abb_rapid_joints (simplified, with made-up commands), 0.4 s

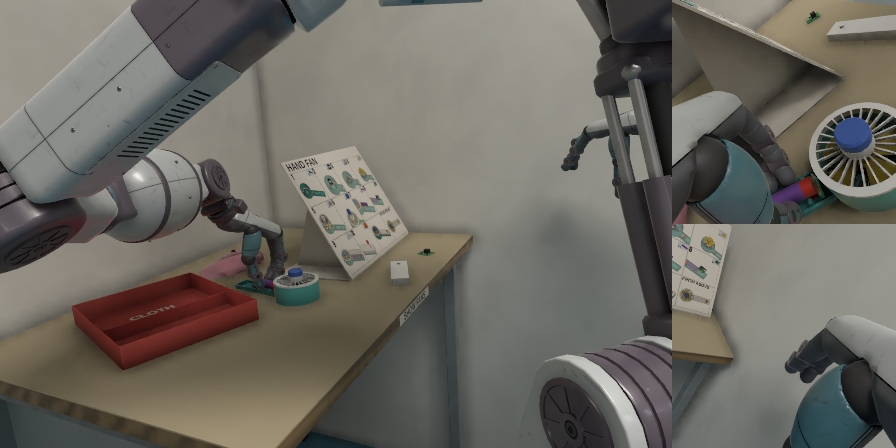R joints -4 32 24 134 43 -60 -2, 512 -396 180, 34 5 -94, 93 15 34, 119, tips 21 -14 152, 30 130 154, 6 130 154. L joints 32 57 -31 103 73 -52 -29, 609 328 30, 1 0 -100, -65 76 -1, 18, tips 22 -40 152, 30 -78 154, 6 -80 154. Torso joints 524. Base. Camera -432 378 358, 96 -20 -21, -22 -97 -8
T_ROB_R: MoveAbsJ [-4.2,31.8,23.5,133.7,43.1,-60.2,-1.8], v10, fine, tool0;
T_ROB_R: g_MoveTo 119.0;
T_ROB_R: Set_thumb [21.3,-13.6,151.9];
T_ROB_R: Set_index [29.9,129.7,153.6];
T_ROB_R: Set_middle [5.8,130.3,154.5];
T_ROB_L: MoveAbsJ [32.1,57.1,-30.8,102.6,73.3,-52.3,-28.6], v10, fine, tool0;
T_ROB_L: g_MoveTo 18.1;
T_ROB_L: Set_thumb [21.7,-40.3,151.7];
T_ROB_L: Set_index [29.7,-77.9,153.6];
T_ROB_L: Set_middle [6.3,-79.7,154.1];
Set_torso [524.1];
Set_base [0.0,0.0,0.0];

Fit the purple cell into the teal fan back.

T_ROB_R: Set_thumb [21.2,-13.5,151.9];
T_ROB_R: Set_index [30.0,129.5,153.6];
T_ROB_R: Set_middle [5.7,130.2,154.5];
T_ROB_L: MoveAbsJ [32.9,57.6,-30.4,103.3,73.8,-53.4,-28.0], v40, fine, tool0;
T_ROB_L: g_MoveTo 23.7;
T_ROB_L: Set_thumb [21.7,-36.8,152.8];
T_ROB_L: Set_index [29.7,-79.9,154.6];
T_ROB_L: Set_middle [6.4,-79.8,154.0];
Set_base [0.1,0.0,0.0];
